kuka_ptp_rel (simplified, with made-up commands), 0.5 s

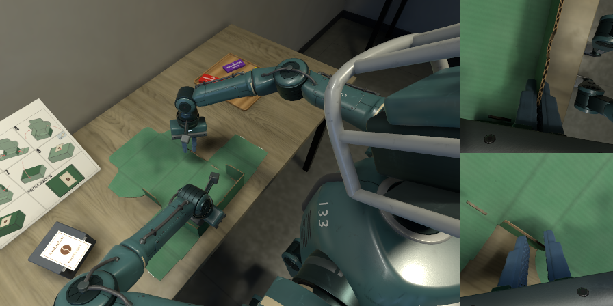R joints 87 8 -113 47 111 -66 -108, 600 -68 85, 1 13 -99, 61 79 11, 19. L joints 86 32 -116 109 79 -50 -9, 388 58 51, 2 -26 -96, -100 -2 -1, 2. Torso joints 433. Base. Camera 116 281 863, 38 -44 -81, -78 -63 -2

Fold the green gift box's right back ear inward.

R: PTP_REL {A1 3.56, A2 3.06, A3 -4.61, A4 7.62, A5 -6.74, A6 3.66, A7 -26.20}
R: GRIP(39.6)
L: PTP_REL {A1 0.16, A2 0.10, A3 0.07, A4 0.18, A5 0.11, A6 -0.11, A7 0.01}
L: GRIP(0.0)
SET_torso({t1 -1.4})
